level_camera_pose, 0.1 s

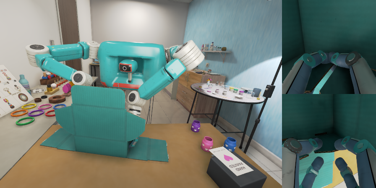R -248 338 488, 6 91 -42, -78 -22 -58, 32, tips 0 -23 123, 20 0 123, 0 23 122, -21 0 123. L -32 409 475, -13 88 -46, -63 28 72, 7, tips 0 6 121, 3 0 121, 0 -14 119, -12 0 118. Base. Camera 425, 2 32 95, 100 -6 0
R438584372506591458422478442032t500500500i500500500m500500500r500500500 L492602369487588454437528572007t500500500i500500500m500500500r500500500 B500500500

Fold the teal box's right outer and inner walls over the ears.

R433582375508592462422482440037t500497500i505500500m500502500r496500500 L492605369490587452436532570000t500477483i472500474m500524483r520500486
